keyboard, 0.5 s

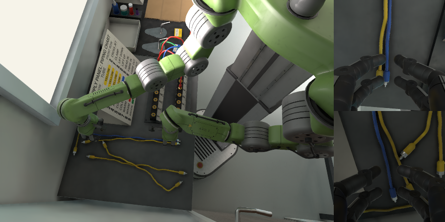R -299 909 272, 5 100 -2, -27 0 -96, 22, tips 18 -19 146, 18 19 147, -18 19 146, -18 -19 146. L 36 925 255, -2 100 0, 2 0 100, 11, tips 18 14 147, 18 -13 147, -18 -15 146, -18 15 146. Base. Camera 1776, 3 92 39, 100 -3 0

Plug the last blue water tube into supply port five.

L> a12 f13 s1 e1 l1 x11 thumb 0 -5 -1 index 0 6 -3 middle 0 8 -2 ring 0 -8 -2
